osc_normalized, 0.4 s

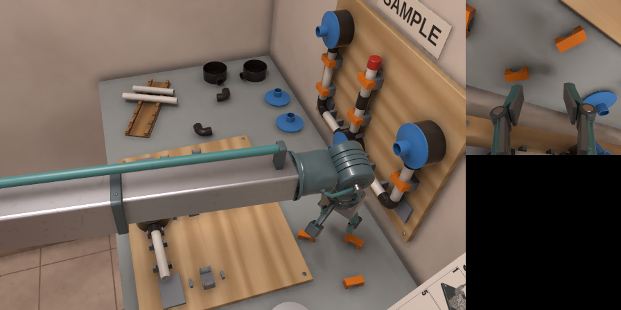R 1056 -24 929, 21 17 -96, -54 84 3, 52. Base. Camera 682 -455 1662, 20 66 -72, 96 -28 1

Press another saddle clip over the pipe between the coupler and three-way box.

[0.104, -0.085, -0.123, 0.008, -0.044, 0.078, -0.08, 0.000, 0.000, 0.000]
